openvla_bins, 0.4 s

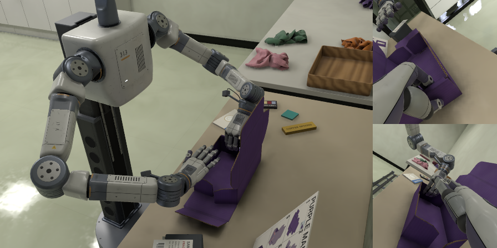R 34 174 1243, 26 41 87, 44 -85 27, 30, tips 56 104 75, 27 144 97, 4 153 102, -18 145 97, -39 121 88. L 176 85 1464, -3 83 56, 54 -45 71, 3, tips 14 -34 124, 22 -53 126, 4 -52 124, -12 -52 120, -28 -50 110. Base. Camera 964, -7 -82 -57

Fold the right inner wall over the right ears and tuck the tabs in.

128 128 128 128 128 128 79 128 128 128 128 128 128 128 128 128 128 128 128 128 128 128 127 127 129 128 128 128 0 128 128 128 128 128 128 128 128 128 128 128 128 128 128 128 128 128 128
